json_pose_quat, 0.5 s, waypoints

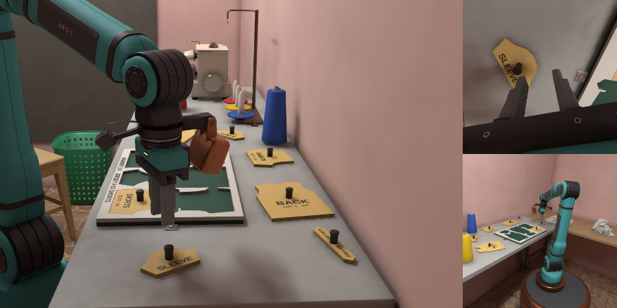R 421 -309 74, 0 1 -100, -49 87 1, 36. Camera 515 -1068 430, 2 95 -32, 100 -2 2
{"arm": {"position": [0.421, -0.309, 0.074], "rotation": [0.002, -0.251, 0.968, 0.004], "gripper": 0.036}}

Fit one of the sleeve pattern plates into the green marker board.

{"arm": {"position": [0.435, -0.345, 0.056], "rotation": [-0.002, -0.257, 0.966, 0.000]}}
